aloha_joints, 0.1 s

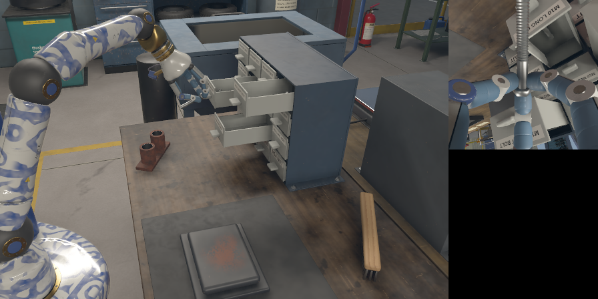R joints -63 20 16 69 -35 71 27, 317 516 263, 53 25 -81, 41 76 50, 8, tips 0 -13 145, 10 5 146, -10 6 145. Torso joints 523. Camera 706 -448 729, -27 81 -53, 95 31 0
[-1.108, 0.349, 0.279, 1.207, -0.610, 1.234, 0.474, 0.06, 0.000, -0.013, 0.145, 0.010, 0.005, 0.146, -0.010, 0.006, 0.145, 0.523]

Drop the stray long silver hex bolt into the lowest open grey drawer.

[-1.113, 0.500, 0.273, 0.987, -0.630, 1.274, 0.413, 0.00, 0.000, 0.000, 0.139, -0.007, -0.005, 0.134, 0.006, -0.003, 0.135, 0.523]
